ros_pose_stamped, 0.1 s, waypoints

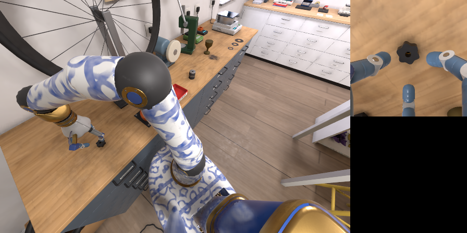R 379 289 71, -1 0 -100, 65 76 -1, 52, tips 0 -34 146, 29 17 146, -30 17 147. Base. Camera -1 111 554, 47 -32 -83, -57 -82 0
pose: {position: {x: 0.3790, y: 0.2887, z: 0.0708}, orientation: {x: -0.347, y: -0.938, z: 0.002, w: 0.003}}
gripper: {position: 0.0522}
thumb: {thumb_x: 0.0000, thumb_y: -0.0342, thumb_z: 0.1464}
index: {index_x: 0.0294, index_y: 0.0171, index_z: 0.1464}
middle: {middle_x: -0.0295, middle_y: 0.0173, middle_z: 0.1466}
base: {forward: 0.0000, left: 0.0000, turn_left: 0.000}

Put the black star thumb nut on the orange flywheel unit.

pose: {position: {x: 0.3790, y: 0.2885, z: 0.0640}, orientation: {x: -0.352, y: -0.936, z: -0.001, w: 0.002}}
gripper: {position: 0.0526}
thumb: {thumb_x: 0.0000, thumb_y: -0.0334, thumb_z: 0.1465}
index: {index_x: 0.0296, index_y: 0.0171, index_z: 0.1464}
middle: {middle_x: -0.0303, middle_y: 0.0175, middle_z: 0.1465}
base: {forward: -0.0001, left: 0.0002, turn_left: 0.000}
